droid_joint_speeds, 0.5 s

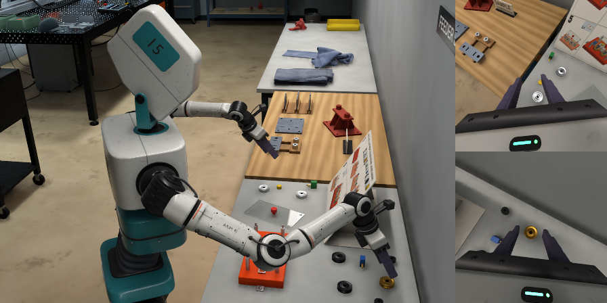R joints 55 27 -38 62 -145 77 26, 691 -315 68, 43 -7 -90, -15 -99 0, 63. L joints 69 64 -70 102 -126 70 53, 594 379 161, 56 12 -82, 21 -98 0, 54. Torso joints 405. Base. Camera -121 -1372 1059, 26 87 -43, 95 -31 -3

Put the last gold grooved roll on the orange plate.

[-0.09, -0.03, -0.04, -0.12, -0.04, -0.20, 0.01, 0.51, 0.00, 0.00, 0.00, 0.00, 0.00, 0.00, 0.00, 0.58, 0.000, 0.000, 0.000, 0.000]
